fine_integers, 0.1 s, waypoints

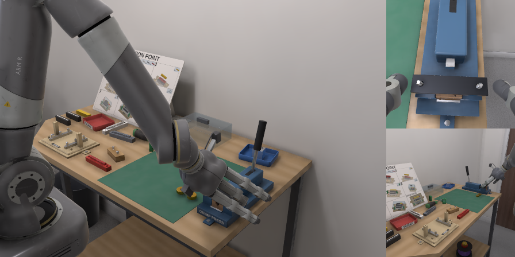R 474 -198 74, 64 4 -77, 6 -100 0, 110, tips 0 -67 176, 30 124 157, 0 66 178, -30 124 157. Camera -176 -710 637, 66 62 -42, 68 -73 0
47441,-19799,7414,-29345,-832,-10607,11008,0,-6745,17618,3034,12425,15707,0,6594,17842,-3034,12446,15715

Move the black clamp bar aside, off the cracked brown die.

47471,-19788,6707,-29368,-870,-10623,9391,0,-5900,17621,3034,12399,15746,0,5923,17846,-3034,12491,15685
